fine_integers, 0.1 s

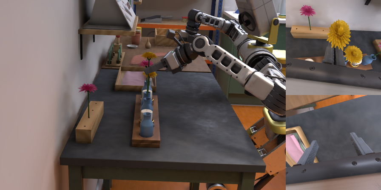R 352 -325 912, 17 2 -98, -98 -11 -17, 80. L 474 359 1007, 86 -13 -49, -14 -99 1, 2. Base. Camera 346 1585 1352, 11 -94 -33, -99 -13 3
35171,-32503,91226,-22439,20047,-1775,8013,47357,35918,100723,26441,-1856,15372,208,0,0,0

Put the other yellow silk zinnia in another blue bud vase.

35186,-32505,91235,-22439,20048,-1774,8013,47357,35918,99824,26443,-1854,15358,471,-2,3,0
